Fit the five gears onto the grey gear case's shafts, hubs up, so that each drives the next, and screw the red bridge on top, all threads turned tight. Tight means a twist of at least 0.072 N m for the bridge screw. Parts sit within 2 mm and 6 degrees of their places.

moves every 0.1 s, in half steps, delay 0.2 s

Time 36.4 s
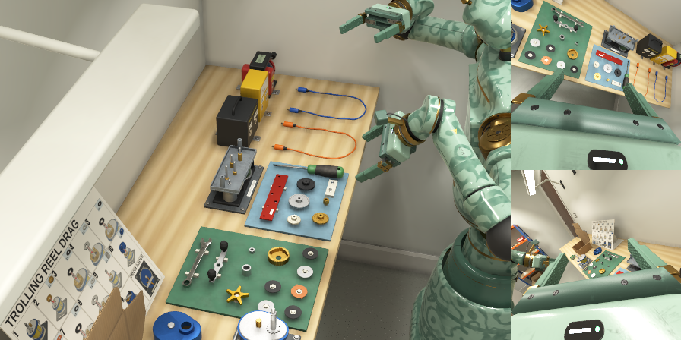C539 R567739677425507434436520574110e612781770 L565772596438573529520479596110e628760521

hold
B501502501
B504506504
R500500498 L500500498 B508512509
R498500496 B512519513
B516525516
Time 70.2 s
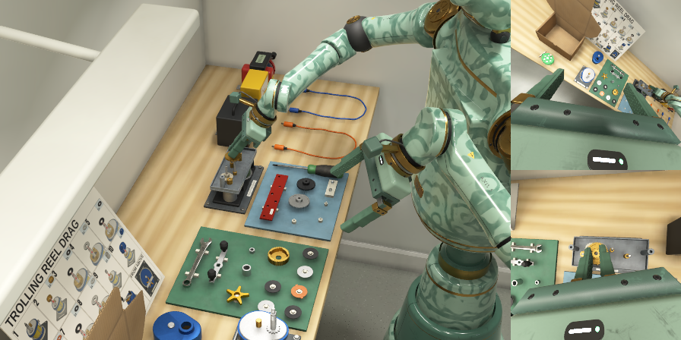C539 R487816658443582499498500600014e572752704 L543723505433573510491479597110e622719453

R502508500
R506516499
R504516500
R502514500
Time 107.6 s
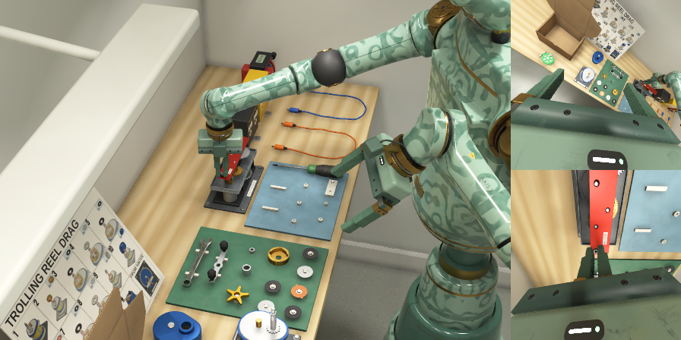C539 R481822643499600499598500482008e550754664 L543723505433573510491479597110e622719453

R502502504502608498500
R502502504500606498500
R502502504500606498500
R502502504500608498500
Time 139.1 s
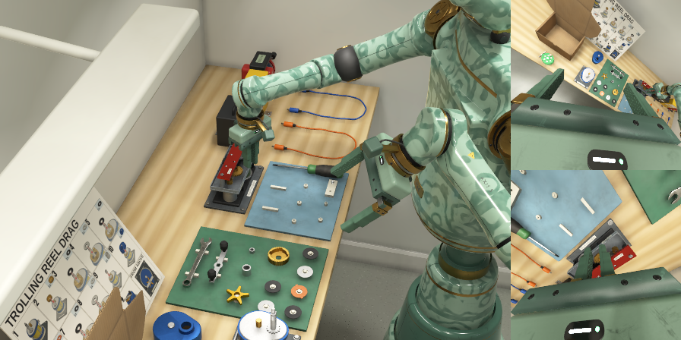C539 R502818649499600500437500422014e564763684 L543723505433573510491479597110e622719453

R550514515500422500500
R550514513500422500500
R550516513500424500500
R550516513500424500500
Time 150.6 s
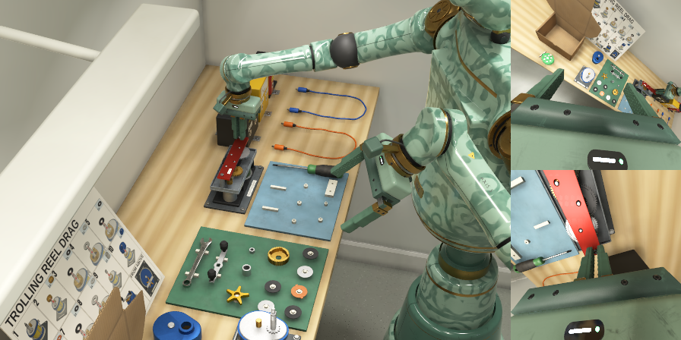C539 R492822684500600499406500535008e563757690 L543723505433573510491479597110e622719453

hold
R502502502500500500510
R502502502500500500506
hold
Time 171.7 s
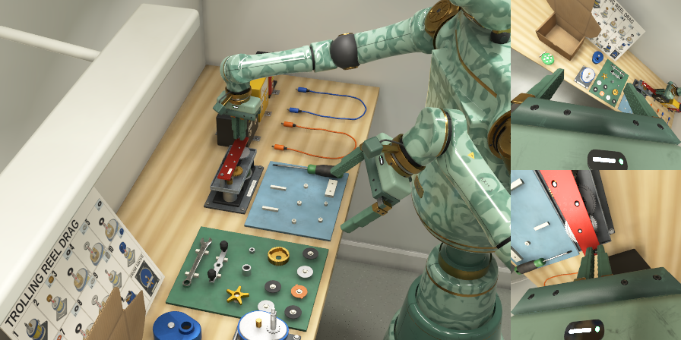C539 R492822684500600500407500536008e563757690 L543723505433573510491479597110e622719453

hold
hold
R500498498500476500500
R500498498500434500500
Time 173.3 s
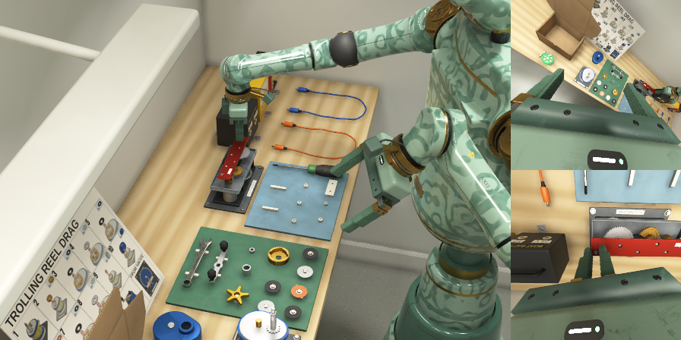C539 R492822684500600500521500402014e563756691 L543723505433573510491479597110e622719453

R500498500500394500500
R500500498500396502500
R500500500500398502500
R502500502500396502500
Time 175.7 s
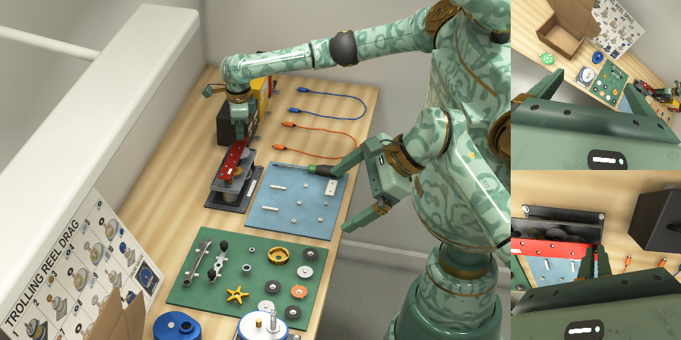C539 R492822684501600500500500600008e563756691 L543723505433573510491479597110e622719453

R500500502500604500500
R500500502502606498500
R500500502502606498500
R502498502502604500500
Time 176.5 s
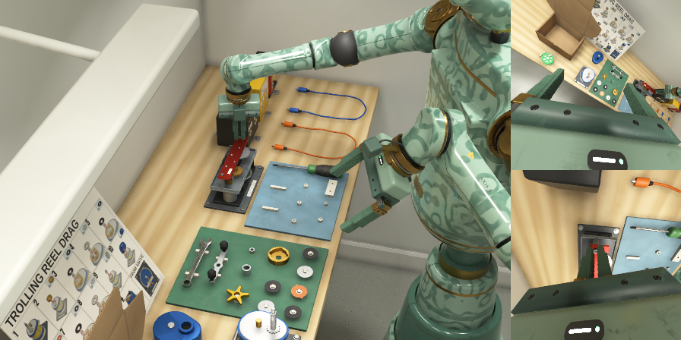C539 R492822684500600500599500488008e563756691 L543723505433573510491479597110e622719453

R502500502502604498500
R502500502500604498500
R504500504500604498500
R504500502500604498500
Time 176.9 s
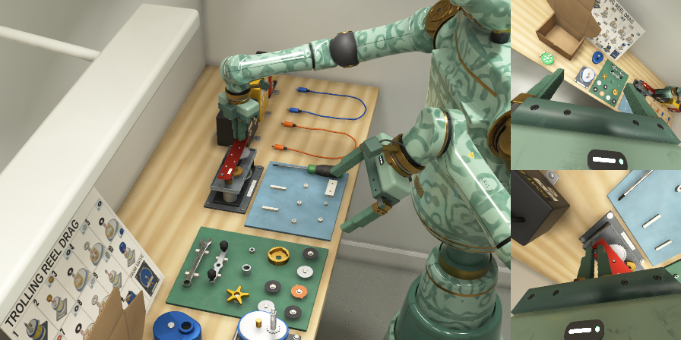C539 R491822684500600500560500420008e563756691 L543723505433573510491479597110e622719453

R504500502500606498500e498496504
R504500502500604498500
R504500502500604498500
R504500502500604498500
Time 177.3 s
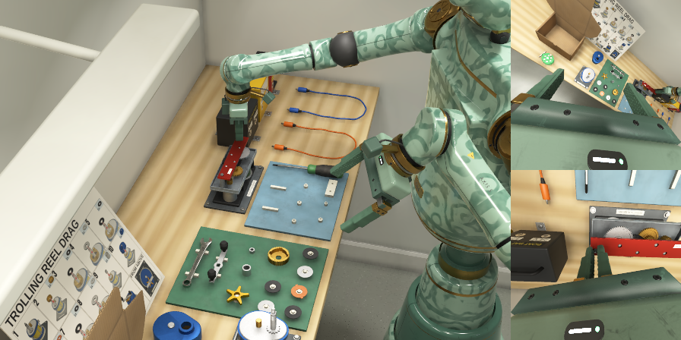C539 R491822684500600500485500401008e563756691 L543723505433573510491479597110e622719453

R504500502500606498500
R504500502500604498500
R504500502500604498500
R504500502500604498500
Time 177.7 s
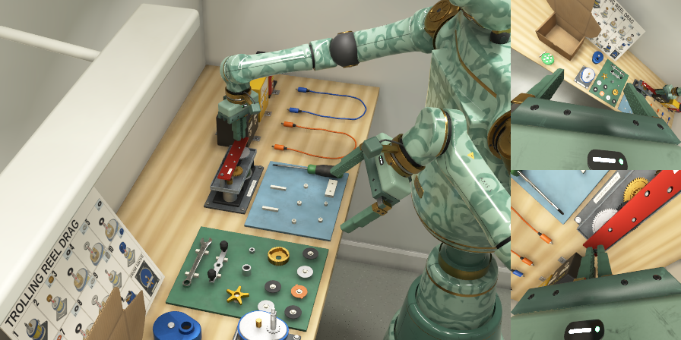C539 R491822684500600500418500443008e563756691 L543723505433573510491479597110e622719453

R502500502500606498500
R502500502500604498500
R504500500500582498500
R502500500500538500500
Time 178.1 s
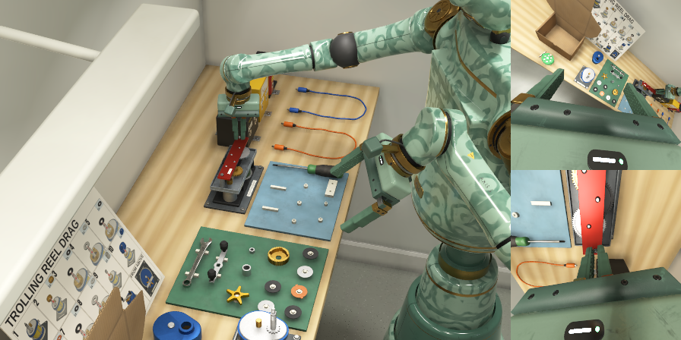C539 R492822684500600500400500509008e563757691 L543723505433573510491479597110e622719453

R502500500500508500500
hold
hold
R502500500500500500510
R502500500500500500506
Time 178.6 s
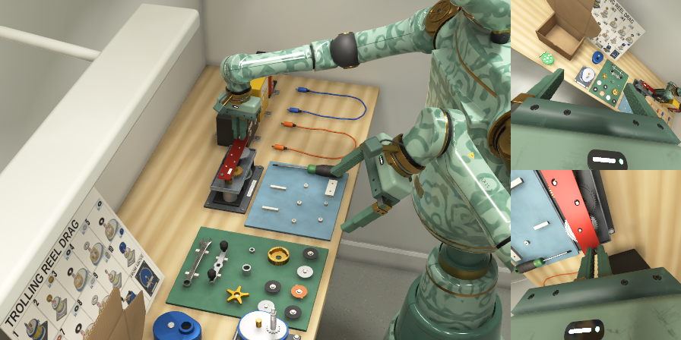C539 R492822684500600500406500535008e563757691 L543723505433573510491479597110e622719453

hold
hold
hold
hold
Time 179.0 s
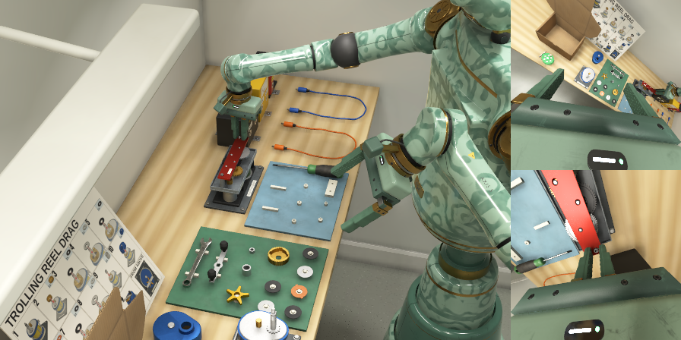C539 R492822684500600500406500535014e564757691 L543723505433573510491479597110e622719453

R502480500500496500500
R506462499500486498500
R520460498500462498500
R534470497500436496500
R540486498500422496500
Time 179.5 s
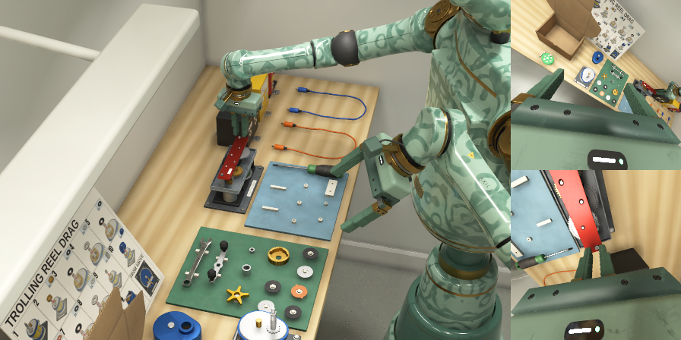C539 R492818684501600500405501531014e564756693 L543723505433573510491479597110e622719453

R540500498500420496500
R542506498501418494500
R540506498503420494504
R540506498504420496500
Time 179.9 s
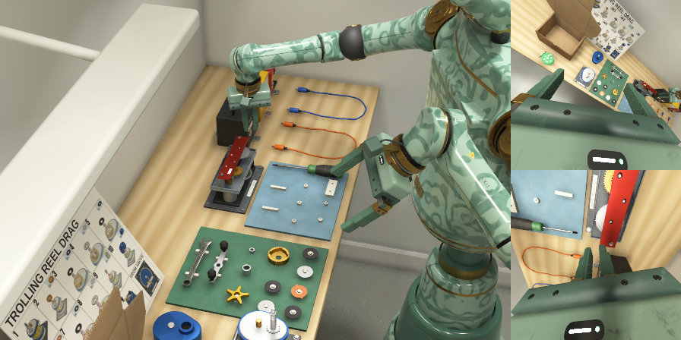C539 R501815683503600501403503476014e570756699 L543723505433573510491479597110e622719453

R540510498504418496506
R538510500504420496500
R538510498504422498504
R538512498504420500500
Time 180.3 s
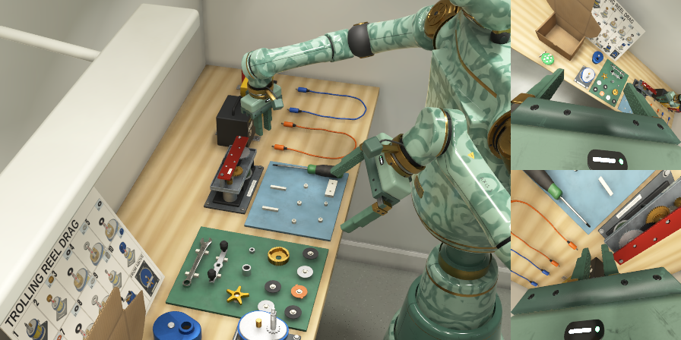C539 R510817683504600507442509419022e577756705 L543723505433573510491479597110e622719453

R538512498504418500503
R538510498504420500500
R536510498506420499504
R536512498506420501500
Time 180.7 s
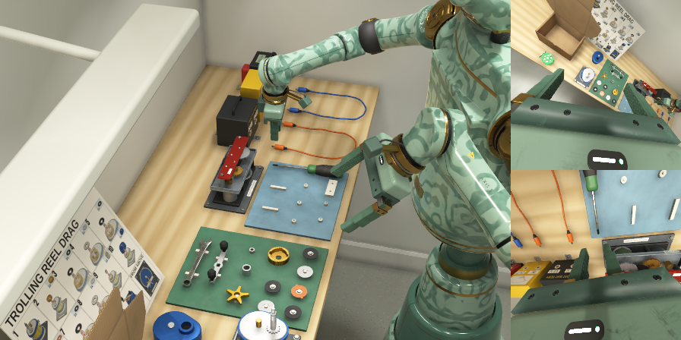C539 R519820682499599512500512401029e584755710 L543723505433573510491479597110e622719453

R536512496504420502503
R536510494504420502500
R536512494504418504504
R536512494502418504500
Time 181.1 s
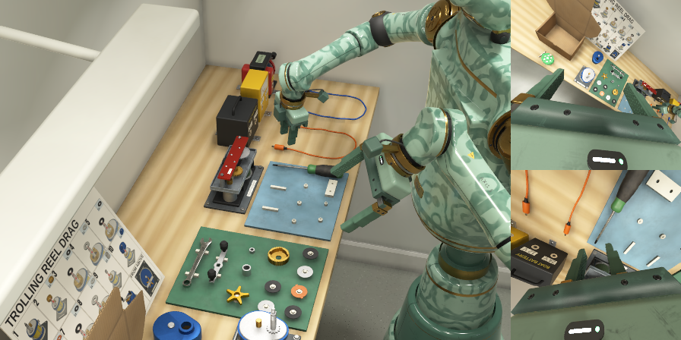C539 R527822682490599513557516420036e592752716 L543723505433573510491479597110e622719453

R536510494502420504503
R536510494502420504500
R537512492500420504503
R537512492500420504500
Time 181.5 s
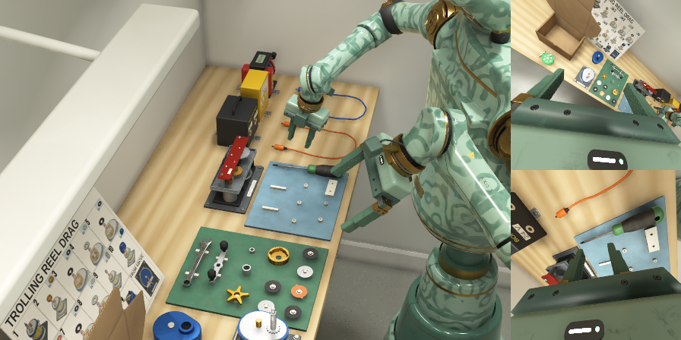C539 R534825681482598507591519462043e597747720 L543723505432573510491479597110e622719453

R537510492499420506503
R539510492499418506500
R539510492498420504500
R541512492498418504500
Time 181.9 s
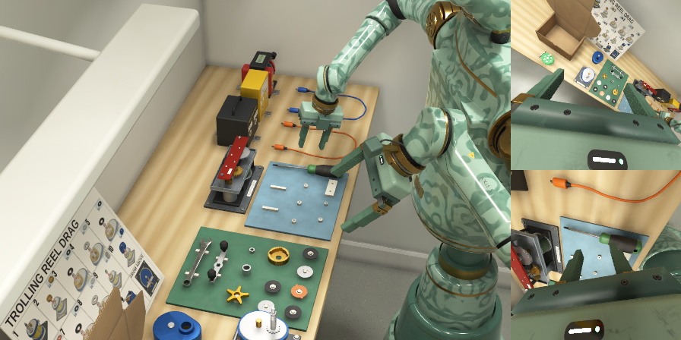C539 R543827679478597494595523522049e602738724 L543723505433573510491479597110e622719453

R541512492496418504500
R541512492496420502500
R542516494496424502500
R534522495496440502500
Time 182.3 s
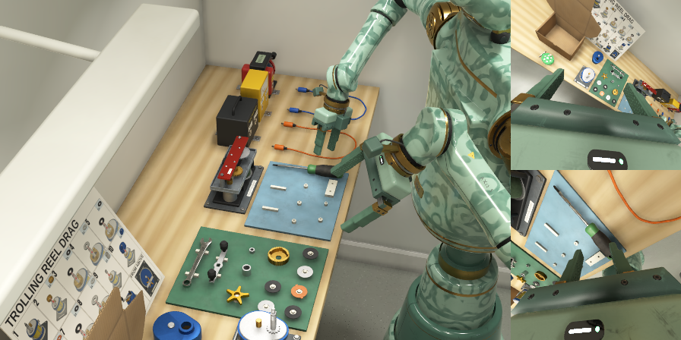C539 R552830677483596480563527573049e603731726 L543723505432573510491479597110e622719453

R522526496498460502500
R512518499500478500500
hold
hold
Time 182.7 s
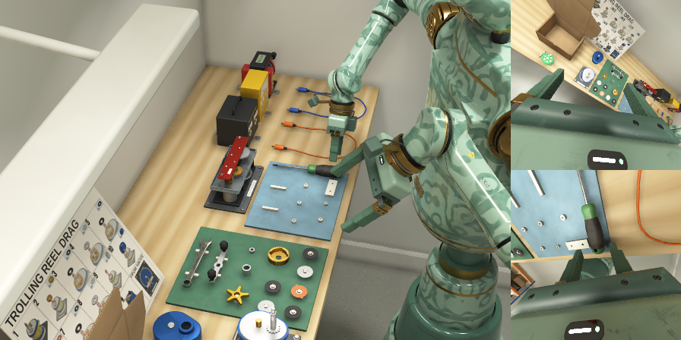C539 R559835676492596472525529592049e603733726 L543723505432573510491479597110e622719453

R497516494500502500496
R497532490500504500492
R499538488
R499536490500502500500
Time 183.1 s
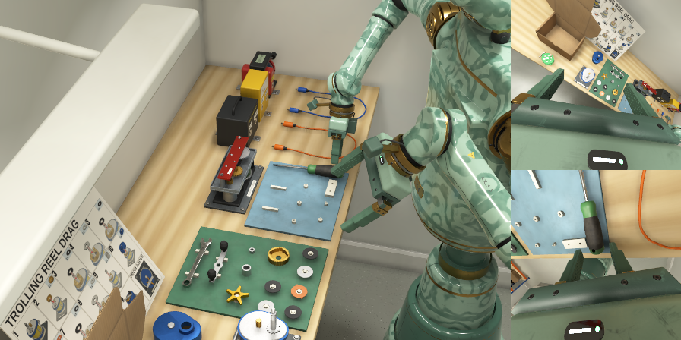C539 R559837675494596471522529593049e603735726 L543723505432573510491479597110e622719453

R499530490
R497522494
R500510498
hold
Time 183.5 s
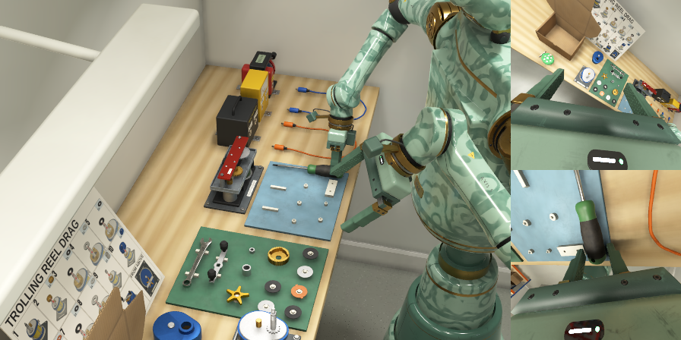C539 R559845673493596471524530593041e603744723 L543723505433573510491479597110e622719453

hold
R500500500500500500460
hold
hold
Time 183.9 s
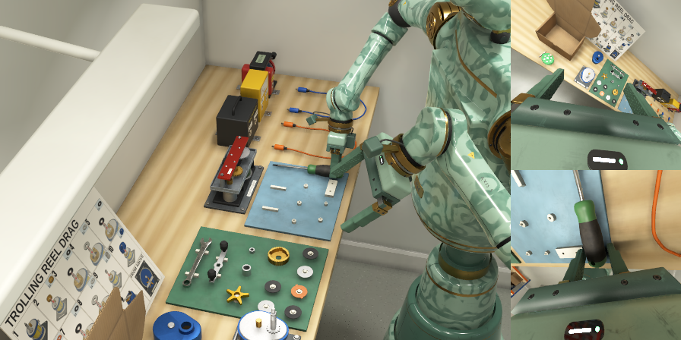C539 R559846673493596471524529593041e603744723 L543723505432573510491479597110e622719453

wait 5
R498500500
hold
hold
R496484500503506506509
R494466501503510510500
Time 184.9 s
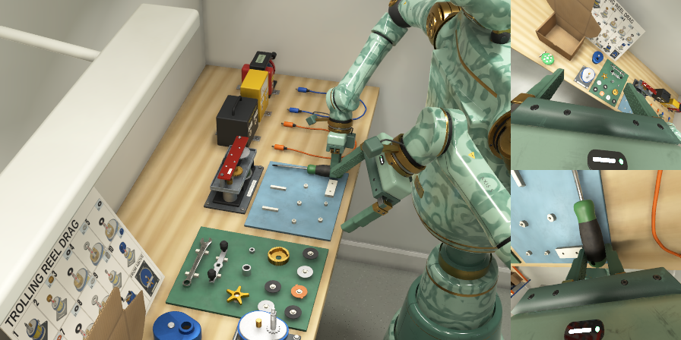C539 R559846673494596471524529593033e603745723 L543723505432573510491479597110e622719453

R496456502505512514500
R494452503508516517509
R492450503510516521500
R490450501513518525500
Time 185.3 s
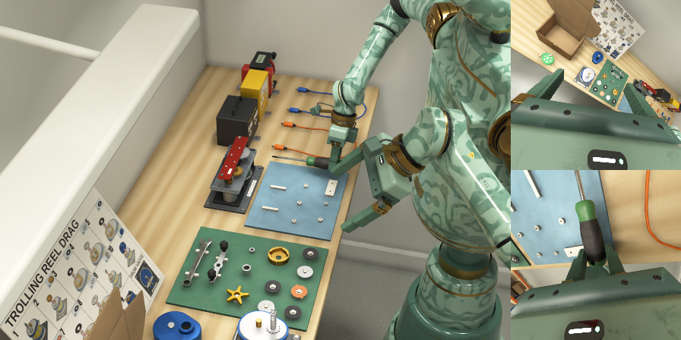C539 R557837673481595477530528591034e605737725 L543723505432573510491479597110e622719453

R488452503513518527500
R482452504515518527500
R479450506517518524500
R475450507519518524500
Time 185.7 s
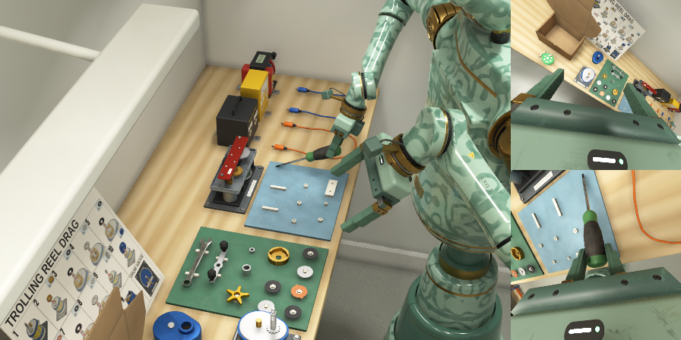C539 R554826674460591491537525589034e606730727 L543723505432573510491479597110e622719453

R469450509518516520500
R463450512518514514500
R459458512510510499500
R457466512502506482500
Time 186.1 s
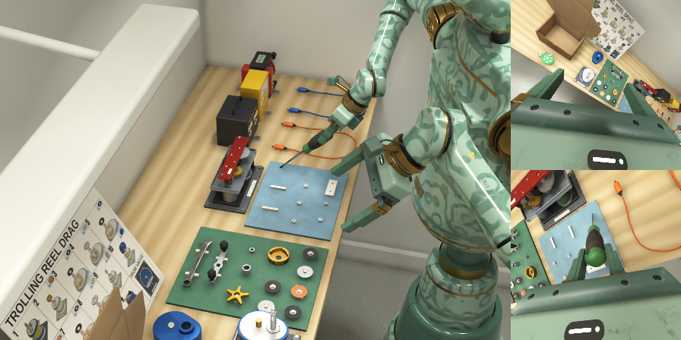C539 R547815676447585508544519588033e605732727 L543723505432573510491479597110e622719453

R457474512497502472500
R455478511493502469500
R453482511491502467500
R451486513490500465500
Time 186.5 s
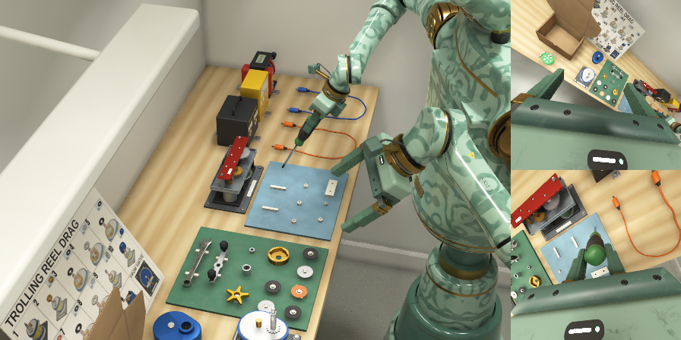C539 R539809678461592510549512586033e603732726 L543723505432573510491479597110e622719453

R451492513488500465500
R455494511491500467500
R463498508493500471500
R470500505494500479500
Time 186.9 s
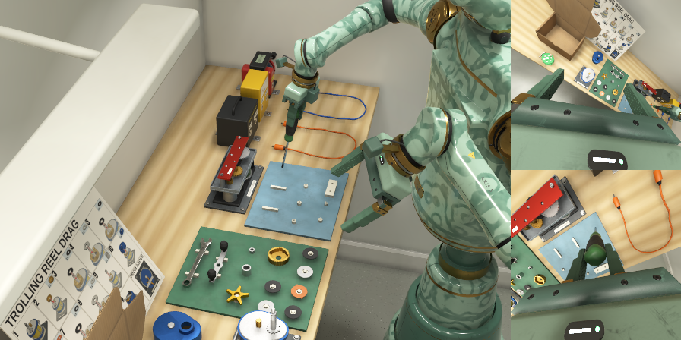C539 R528806681487599503552504586033e595740722 L543723505432573510491479597110e622719453

R486500503
R498500500500502498500
hold
R500500502500500500500
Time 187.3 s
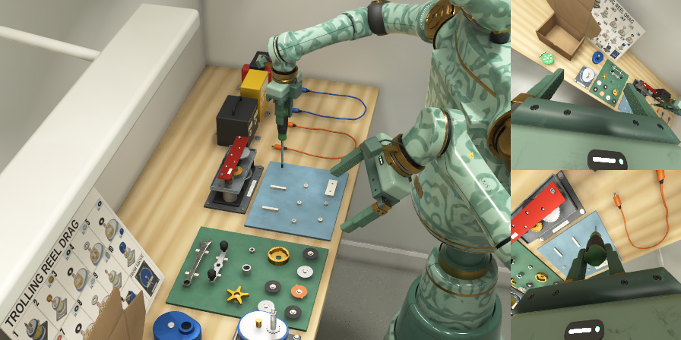C539 R522806682500600500552500585033e587747716 L543723505433573510491479597110e622719453

R500500502
hold
R502500500500500500490
hold
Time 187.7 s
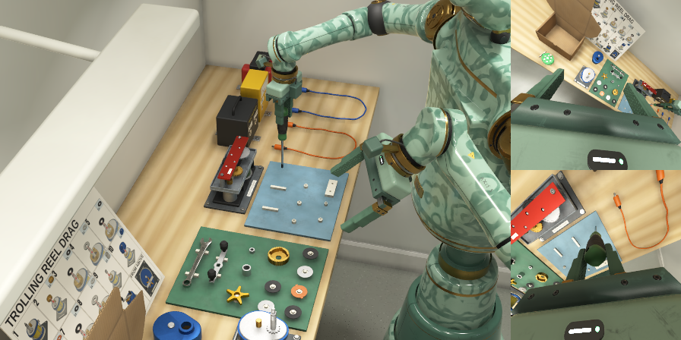C539 R522806682500600500552500586033e587746716 L543723505433573510491479597110e622719453

hold
hold
R498480500
R490458499500496500500
R472438497500488500500
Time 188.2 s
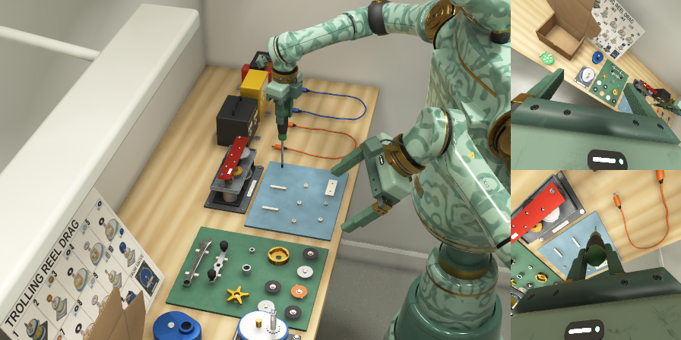C539 R522806682500600500552500586032e587746716 L543723505433573510491479597110e622719453

R455424496500482500500
R447414495500478500500
R443410496500476500500
R441416496500476500500
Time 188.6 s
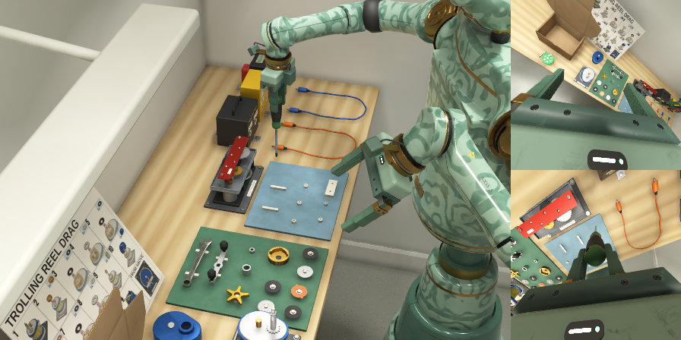C539 R517793682500600500545500589032e581743715 L543723505432573510491479597110e622719453

R437426494500476500500
R429458495500472502500
R425490495498470502500
R447516495500480502500
